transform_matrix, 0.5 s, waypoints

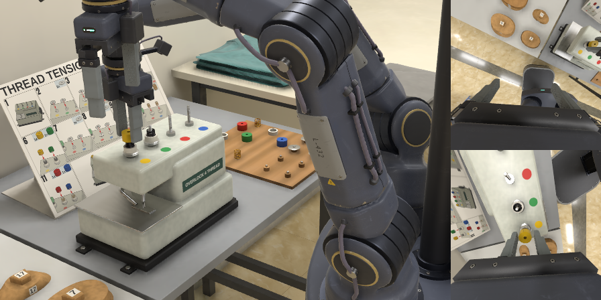R 533 -41 241, 0 0 -100, -86 51 0, 34. L 424 223 430, 0 0 -100, 0 -100 0, 110. Base. Camera -12 1118 808, 27 -86 -43, -96 -28 -3
right matrix: -0.511 -0.860 0.000 0.533 -0.860 0.511 0.000 -0.041 0.000 0.000 -1.000 0.241; gripper: 0.034
left matrix: 1.000 0.000 -0.002 0.424 0.000 -1.000 -0.001 0.223 -0.002 0.001 -1.000 0.430; gripper: 0.110
base: 0.000 0.000 0.000

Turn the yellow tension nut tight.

right matrix: 0.538 -0.843 0.000 0.534 -0.843 -0.538 -0.002 -0.041 0.002 0.001 -1.000 0.242
left matrix: 1.000 0.000 -0.001 0.424 0.000 -1.000 0.001 0.223 -0.001 -0.001 -1.000 0.430
base: 0.000 0.000 -0.001
